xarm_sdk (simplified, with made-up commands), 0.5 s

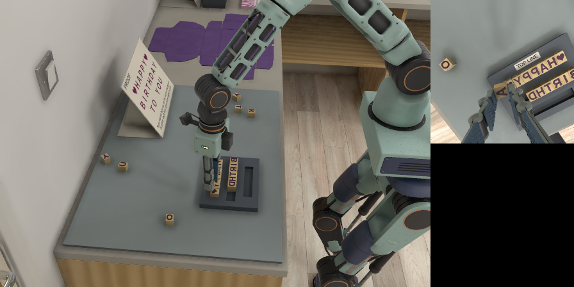R 515 164 899, 1 1 -100, -27 -96 -1, 23. Base. Camera 437 1048 1793, 6 -75 -65, -100 -8 1
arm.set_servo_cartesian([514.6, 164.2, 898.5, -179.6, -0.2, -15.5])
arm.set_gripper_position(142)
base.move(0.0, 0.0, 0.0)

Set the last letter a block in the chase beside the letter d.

arm.set_servo_cartesian([473.7, 151.4, 885.0, -179.8, 0.3, -72.7])
arm.set_gripper_position(88)
base.move(-0.1, 0.2, 0.0)
